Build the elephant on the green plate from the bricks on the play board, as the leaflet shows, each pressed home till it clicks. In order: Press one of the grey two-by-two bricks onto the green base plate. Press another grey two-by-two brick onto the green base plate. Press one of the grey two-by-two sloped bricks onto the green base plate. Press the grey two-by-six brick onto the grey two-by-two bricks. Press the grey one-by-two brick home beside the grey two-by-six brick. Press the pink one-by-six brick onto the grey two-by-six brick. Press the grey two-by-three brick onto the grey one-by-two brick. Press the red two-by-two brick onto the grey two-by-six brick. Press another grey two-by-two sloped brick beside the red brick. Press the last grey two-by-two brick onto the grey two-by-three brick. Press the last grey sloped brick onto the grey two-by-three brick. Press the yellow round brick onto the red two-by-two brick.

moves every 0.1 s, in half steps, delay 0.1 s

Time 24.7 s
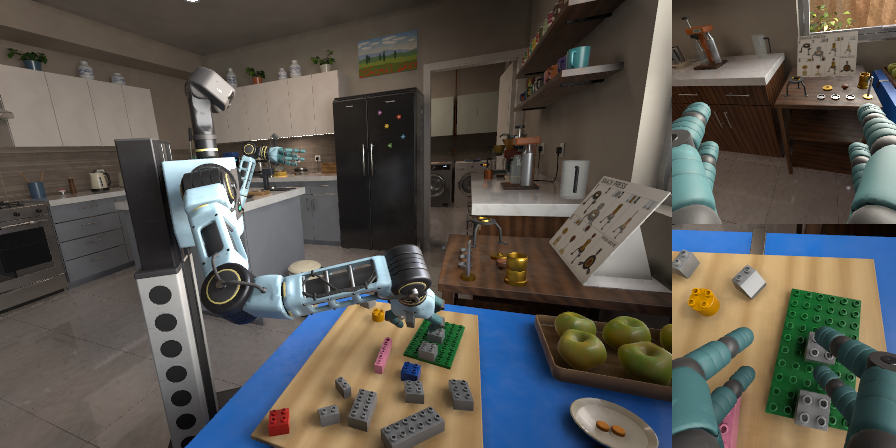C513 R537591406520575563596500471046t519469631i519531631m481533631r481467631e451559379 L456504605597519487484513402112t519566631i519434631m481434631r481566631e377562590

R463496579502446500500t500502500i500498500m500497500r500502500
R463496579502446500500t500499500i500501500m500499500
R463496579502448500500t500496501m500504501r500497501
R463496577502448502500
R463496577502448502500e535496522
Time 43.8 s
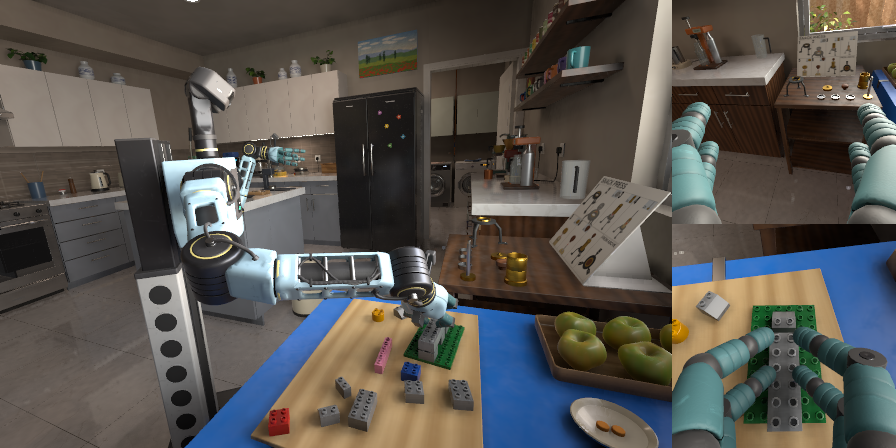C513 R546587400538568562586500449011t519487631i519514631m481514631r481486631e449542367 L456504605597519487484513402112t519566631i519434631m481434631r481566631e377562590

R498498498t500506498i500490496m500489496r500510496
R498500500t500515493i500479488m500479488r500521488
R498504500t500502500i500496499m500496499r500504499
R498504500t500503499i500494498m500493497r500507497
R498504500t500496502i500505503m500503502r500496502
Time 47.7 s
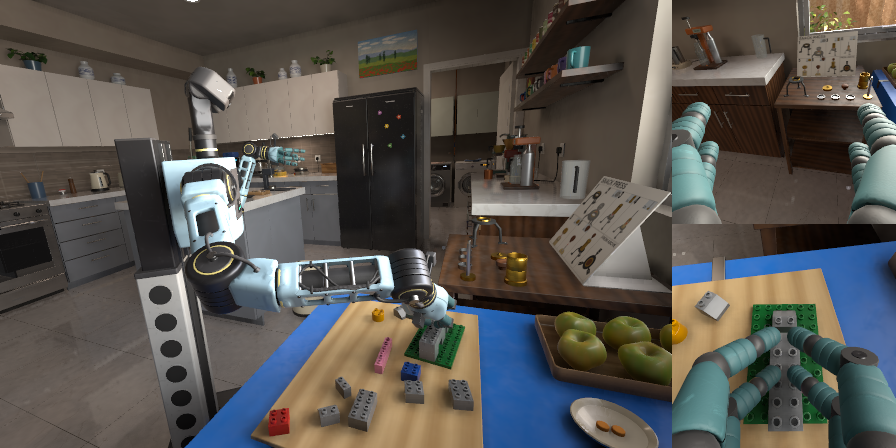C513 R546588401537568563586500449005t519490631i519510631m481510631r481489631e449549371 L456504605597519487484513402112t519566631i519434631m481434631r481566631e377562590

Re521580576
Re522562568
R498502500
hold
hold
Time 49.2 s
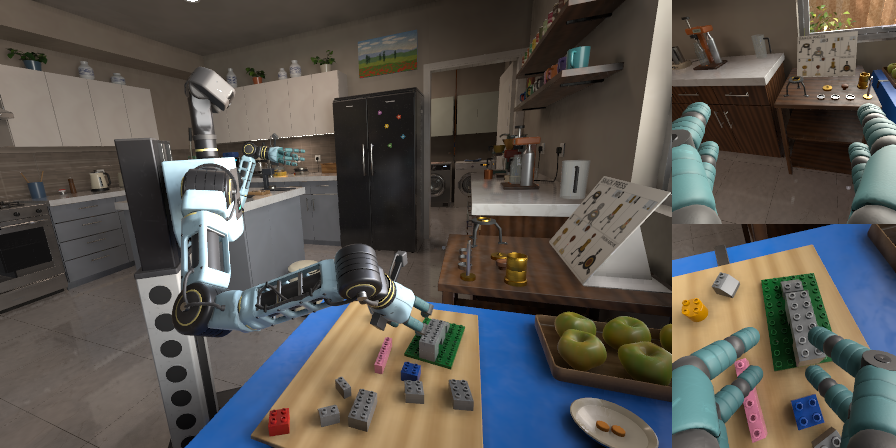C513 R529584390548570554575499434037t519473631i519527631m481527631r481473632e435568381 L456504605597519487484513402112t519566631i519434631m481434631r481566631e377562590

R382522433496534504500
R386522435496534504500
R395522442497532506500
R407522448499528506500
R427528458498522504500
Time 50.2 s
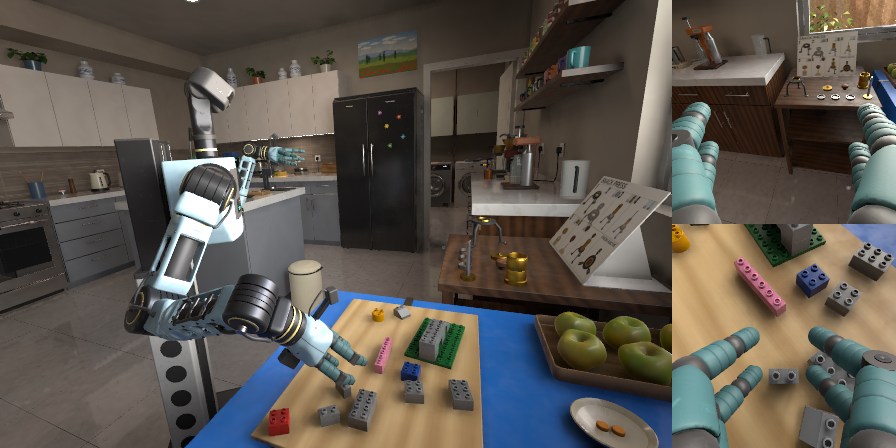C513 R498592372559573534550500413038t519473631i519527631m481527631r481473632e404574393 L456504605597519487484513402112t519566631i519434631m481434631r481566631e377562590

R498502498
hold
R498502500
R500514500
R500528502t500506500i500495500m500495500r500506500
R500536500498502500500
R500536500i500494500m500495500
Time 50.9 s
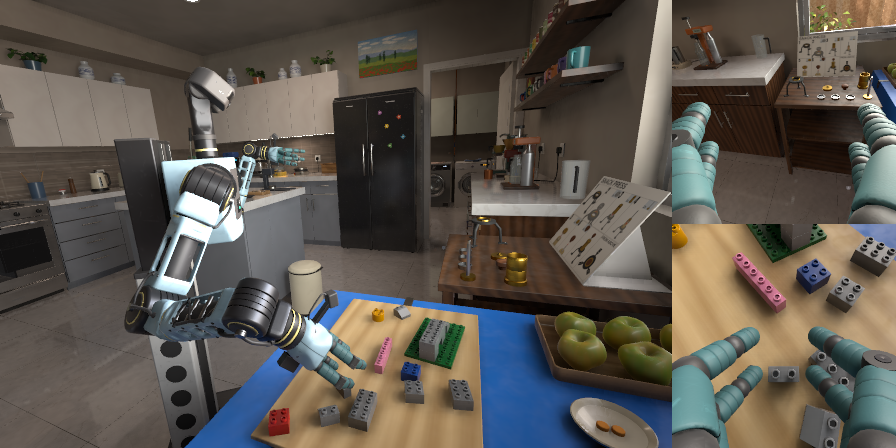C513 R498595372559573534550500413036t519474631i519526631m481526631r481474632e404574393 L456504605597519487484513402112t519566631i519434631m481434631r481566631e377562590

R498526500t500504498i500493498m500494498r500507498
R498514500500500500500t500501500i500498500m500498500r500501500
R498508500r500501500
Rm500497500r500501500
hold
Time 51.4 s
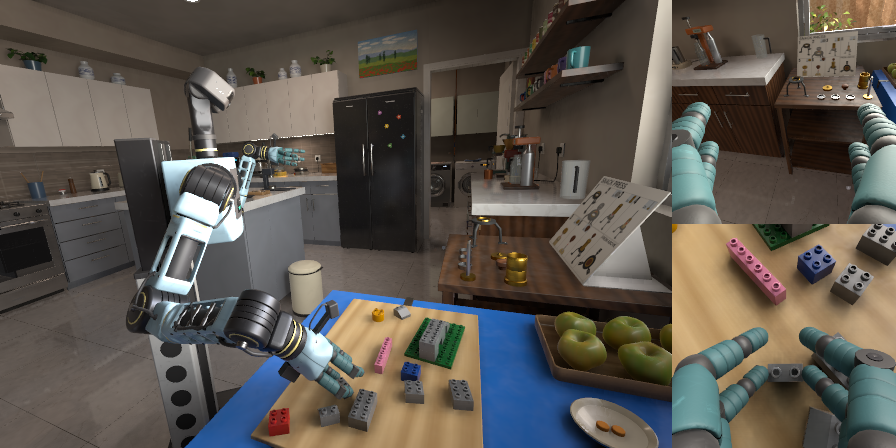C513 R498599373559573533550500413024t519480631i519520631m481523631r481478631e403574395 L456504605597519487484513402112t519566631i519434631m481434631r481566631e377562590

Rm500496499r500502499
Rm500495499
Rr500503499
Rm500495499
Rm500495499
R502500500m500494499r500504499
R502502498
Rm500494499r500505499
Rm500494499
Rr500506499
hold
Rr500507499
hold
R504486504r500508499
R511460507m500494498r500508498
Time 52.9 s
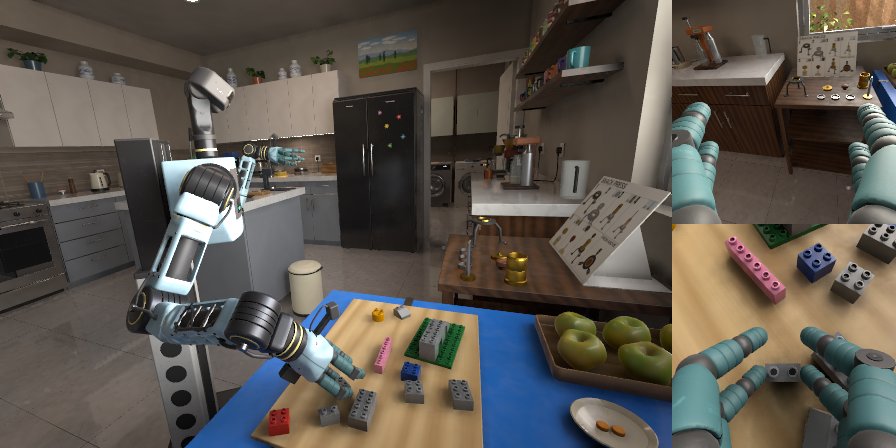C513 R498599372559573534550500413025t519480631i519521631m481521632r481477632e403574395 L456504605597518487484513402112t519566631i519434631m481434631r481566631e377562590

R531442523500494500500t500503499i500495499m500493498r500507498
R559440544500484500500t500507498i500490497m500489496r500511496
R588450564500476500500t500510497i500486495m500483495r500516495
R607464576500472500500t500499501i500502501m500497500r500504500
R614476583500470500500i500506502r500504499
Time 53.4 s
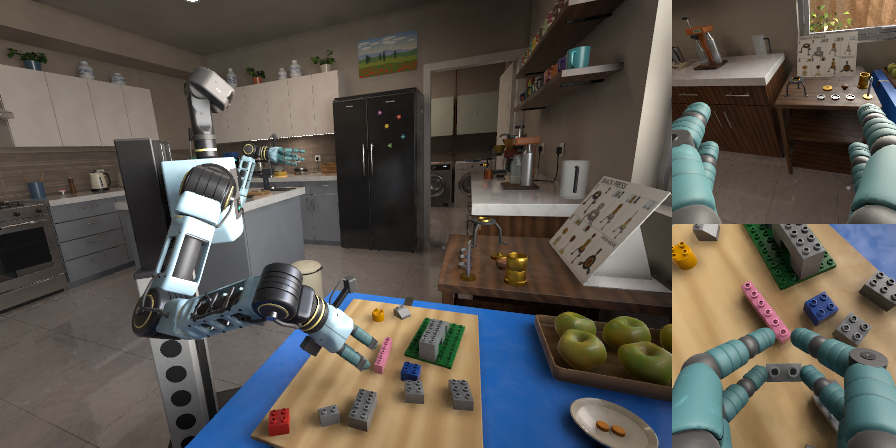C513 R508590380556573538557500418008t519487629i519511628m481521631r481478631e410574390 L456504605597518487484513402112t519566631i519434631m481434631r481566631e377562590

R618482585500470500500t500494502m500496499r500505499
R619482587500468498500t500499500i500503501m500494499r500506499e621484480
R619482587502468498500r500507499
R619482587502468498500t500501500m500492498r500508499
R618484585500470498500
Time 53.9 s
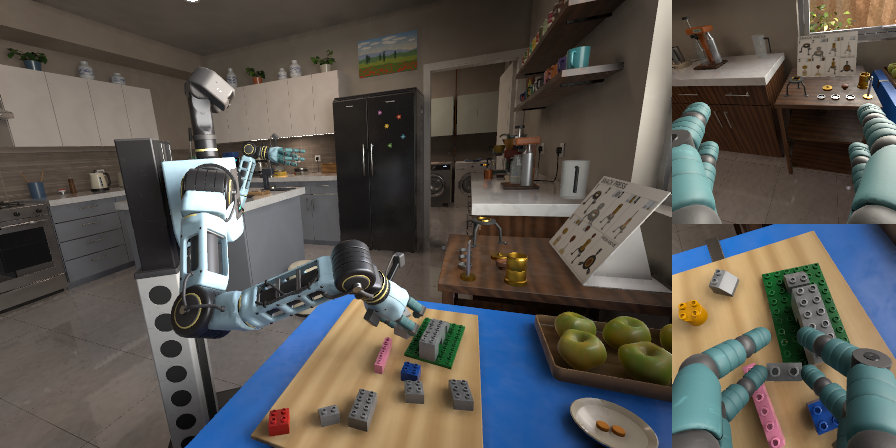C513 R532586398546573550573501432020t519482631i519518631m481522632r481478632e433571384 L456504605597519487484513402112t519566631i519434631m481434631r481566631e377562590

R612488582500472498500m500491498r500509498
R603494575500474498500m500490497r500510497
R583510559500480498500t500503499i500496499m500491497
R557528542500486498500t500508497i500488496m500484494r500517494
R533534524500492498500t500514494i500479491m500475489r500526489
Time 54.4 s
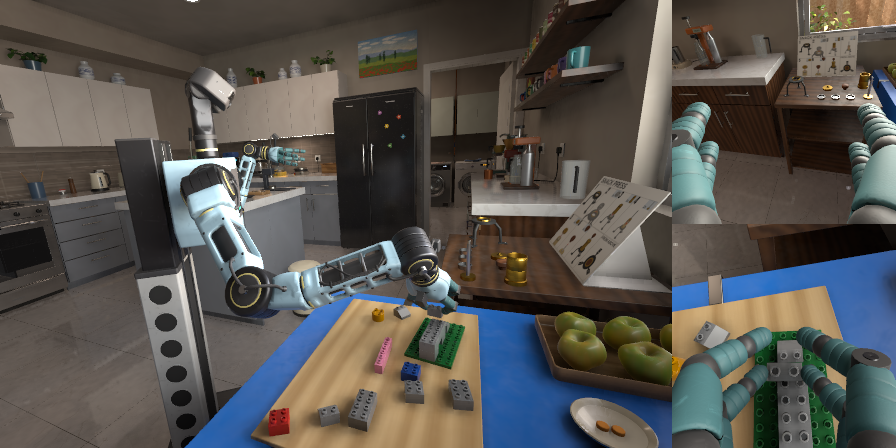C513 R552586413536573558585501447016t519484631i519516631m481522632r481479632e457564387 L456504605597519487484513402112t519566631i519434631m481434631r481566631e377562590

Rt500515494i500477489m500470487r500530486
R505512506t500508496i500486493m500473488r500528487
Rt500491504i500512505m500494499r500506499
R500502500500500498500m500493499
Rm500492499r500508498
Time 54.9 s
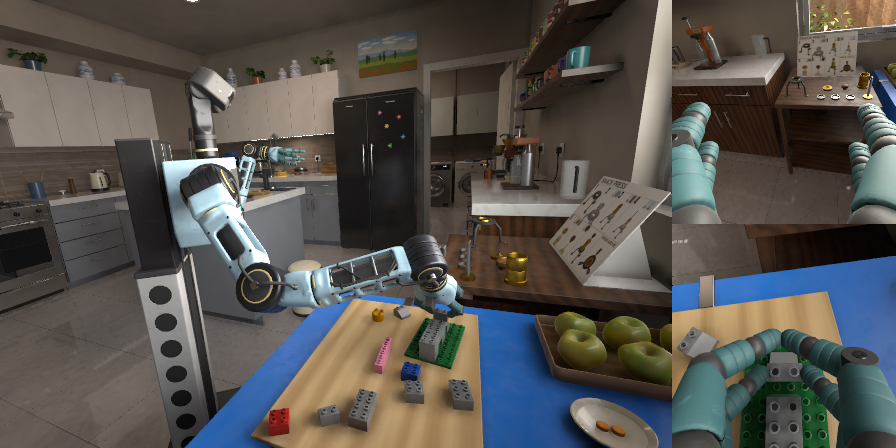C513 R555590415535573559586500449002t519489629i519507628m481522632r481479632e461563390 L456504605597519487484513402112t519566631i519434631m481434631r481566631e377562590

R498500500m500490498r500509498
Rm500489498r500511497
R498500500m500488497r500512497
R498504502m500487497r500513497
R498506504500498500500m500486496r500514496
R498508504m500485496r500515496
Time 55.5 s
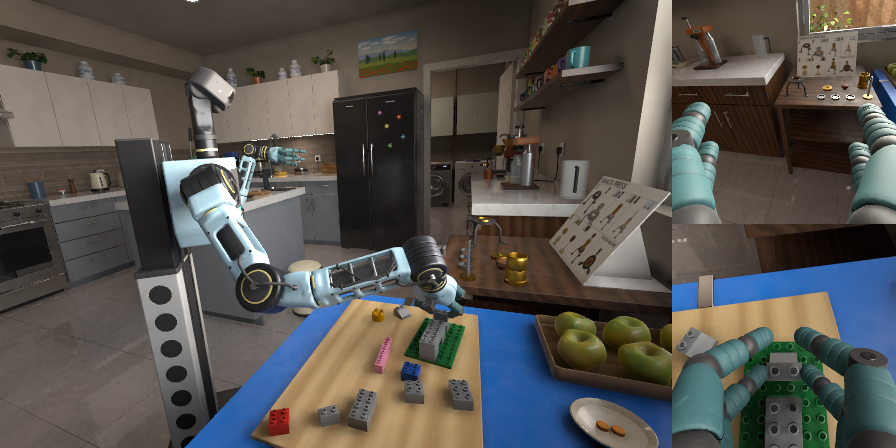C513 R555590415535573559586500449016t519484631i519516631m481521633r481478633e461563390 L456504605597519487484513402112t519566631i519434631m481434631r481566631e377562590

R500508502m500484495r500516495
R500508500m500483495r500517495
R498510500m500482494r500518494
R498512500m500481494r500519494
R498514500m500480493r500520493
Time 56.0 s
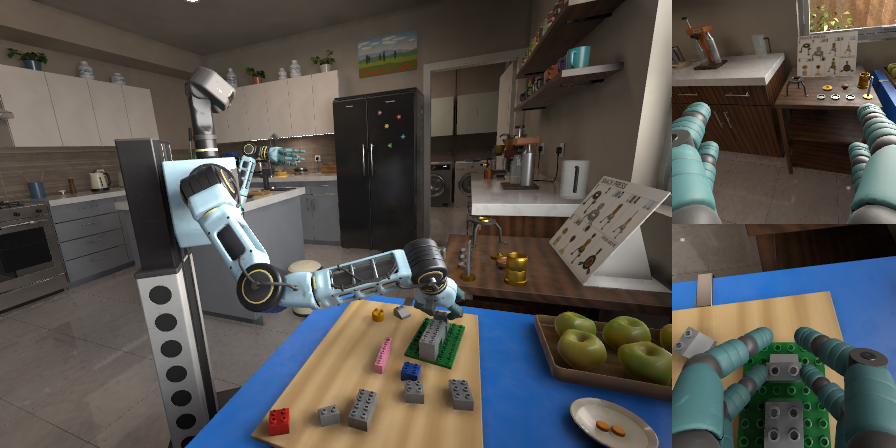C513 R556592416535573559586500450016t519484631i519516631m481521633r481479633e461563391 L456504605597519487484513402112t519566631i519434631m481434631r481566631e377562590

R498518500r500521492
R500520500m500478492
Rm500477491r500522492
Rr500523491
Rm500476490r500524491
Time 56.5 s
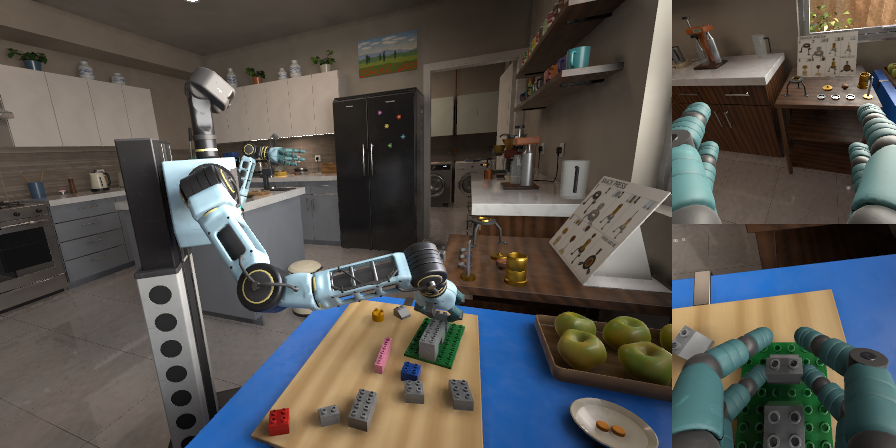C513 R556594417535573559586500450016t519484631i519516631m481521633r481479632e461564391 L456504605597519487484513402112t519566631i519434631m481434631r481566631e377562590

Rm500475490r500525490
Rm500474489
Rr500526489
R498506496m500473488r500527489
R498502496m500472488r500528488
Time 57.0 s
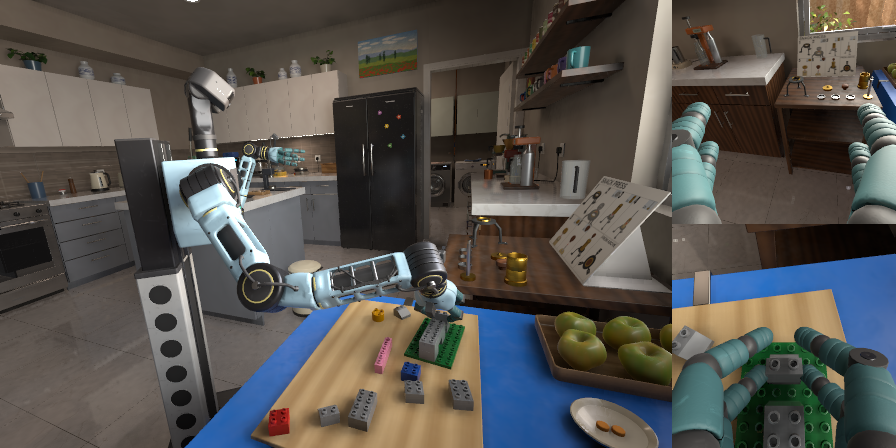C513 R556594417535573559586500450016t519484631i519516631m481521632r481479632e461564391 L456504605597519487484513402112t519566631i519434631m481434631r481566631e377562590

R498496496m500471487r500529488
R498492496m500471486r500530487
R498490496m500470486
Rm500470485r500531486
Rm500470485
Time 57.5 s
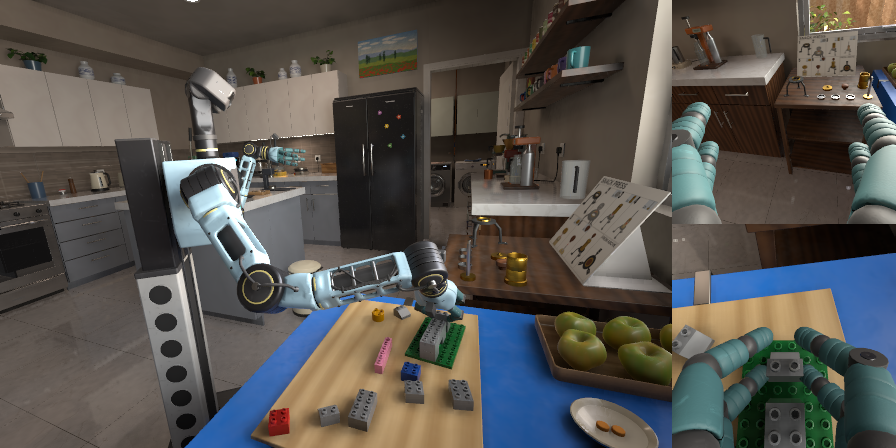C513 R556593416534573559586500450016t519484631i519516631m481520632r481480632e461564391 L456504605597519487484513402112t519566631i519434631m481434631r481566631e377562590

Rm500469485r500531485
hold
R498498500m500469485r500532484
Rm500468484
Rr500532483
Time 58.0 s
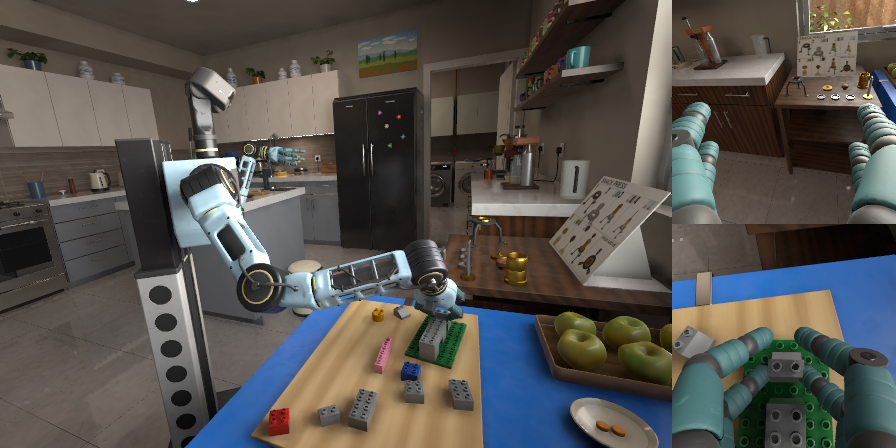C513 R556592416534573559586500450016t519484631i519516631m481519632r481481632e461563391 L456504605597519487484513402112t519566631i519434631m481434631r481566631e377562590

Rm500467484r500533483
Rm500467483
Rm500466483r500534482
Rm500465482
Rm500464482r500535481
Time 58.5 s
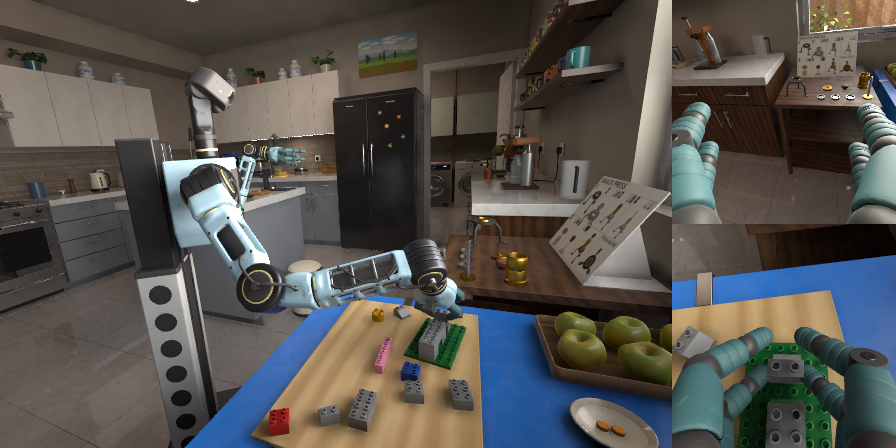C513 R555592416534573559586500450016t519484631i519516631m481520632r481480632e461563391 L456504605597519487484513402112t519566631i519434631m481434631r481566631e377562590

Rm500463481r500536481
R498500496m500462480r500537480
R497500490500504500500m500461479r500537479
R495502489r500538479
R497502490m500460478r500538478
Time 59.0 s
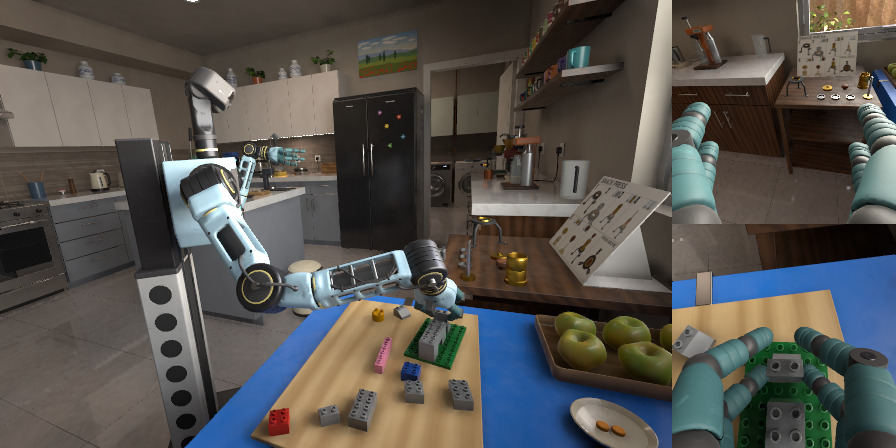C513 R555592416535573559586500449016t519484631i519516631m481521633r481480632e461563391 L456504605597519487484513402112t519566631i519434631m481434631r481566631e377562590

R497506494m500459477r500539478
R498508498
R498510500r500539477
R500514502r500540477
R500516502
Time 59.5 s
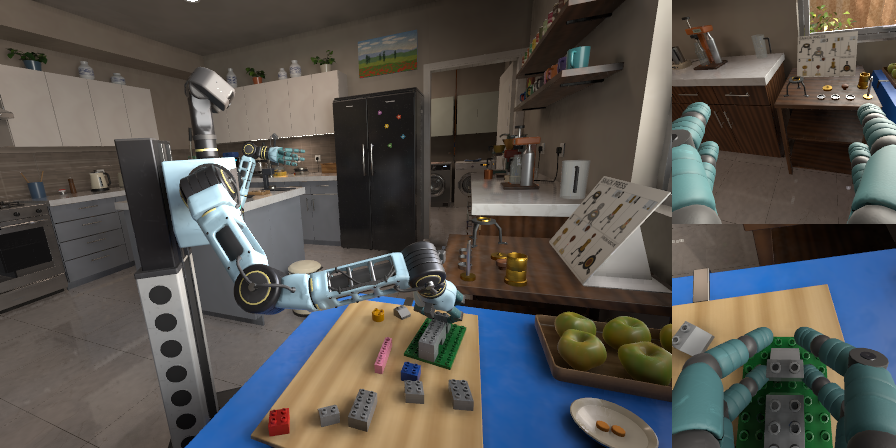C513 R555593414536573558585500448016t519484631i519516631m481521633r481480632e460564390 L456504605597519487484513402112t519566631i519434631m481434631r481566631e377562590

R502518502
R502518502
hold
hold
hold
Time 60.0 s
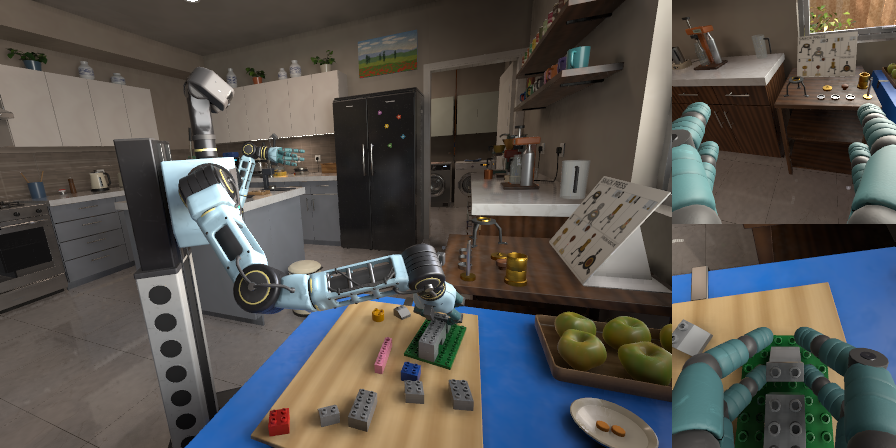C513 R555594414536573558585500448016t519484631i519516631m481521633r481480632e460564391 L456504605597518487484513402112t519566631i519434631m481434631r481566631e377562590

hold
hold
hold
hold
hold
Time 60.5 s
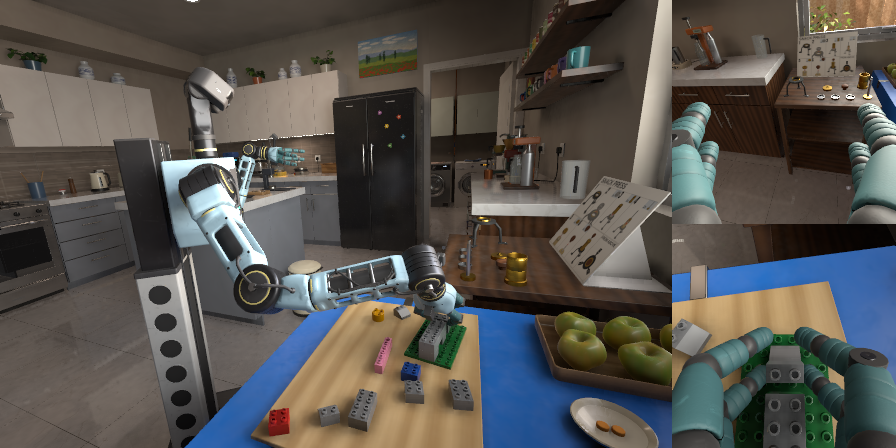C513 R555594414536573558585500448016t519484631i519516631m481521633r481480632e460564391 L456504605597518487484513402112t519566631i519434631m481434631r481566631e377562590

R500504502
R500496502
R500490500
R500488500
R498488500
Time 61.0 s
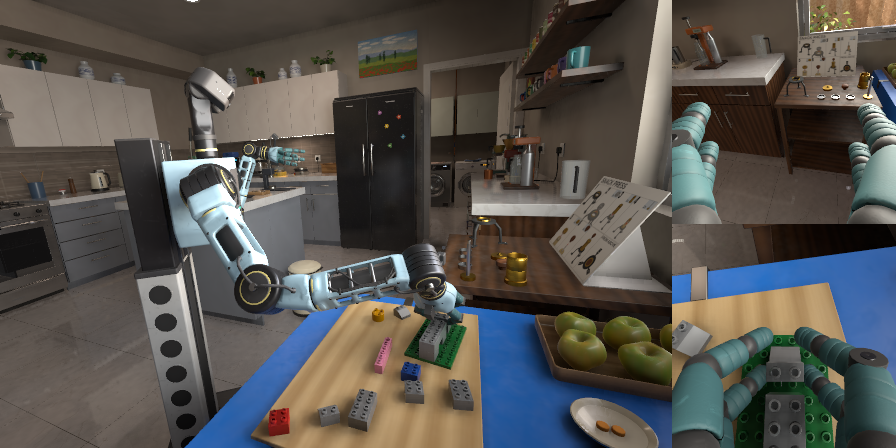C513 R555594415535573558586500448016t519484631i519516631m481521633r481480632e460564391 L456504605597519487484513402112t519566631i519434631m481434631r481566631e377562590

hold
hold
hold
hold
hold
hold
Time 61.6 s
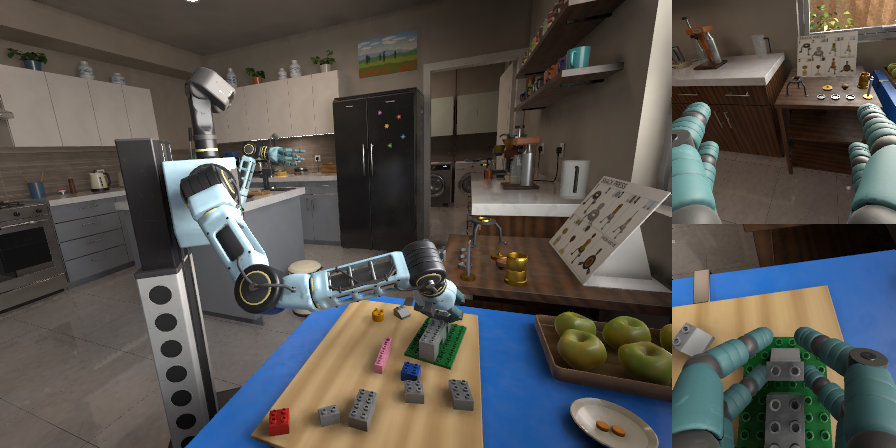C513 R555592415535573558586500448016t519484631i519516631m481521633r481480632e460564390 L456504605597519487484513402112t519566631i519434631m481434631r481566631e377562590

hold
hold
R498498500
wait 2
R500498504
R503498508500502500500
R503500508
R502504504
R500508502
R500510500
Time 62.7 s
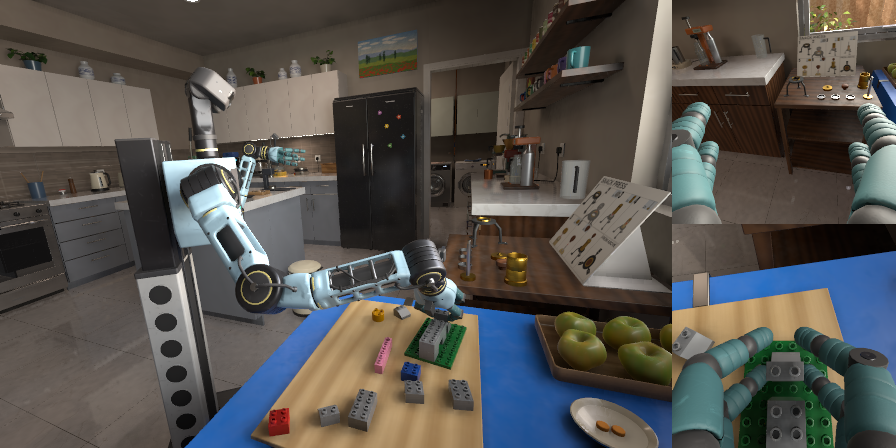C513 R556593416536573558585500447016t519484631i519516631m481521633r481480632e461564391 L456504605597519487484513402112t519566631i519434631m481434631r481566631e377562590

R498510500
R498510500
R498514500
R498516500
R498516500
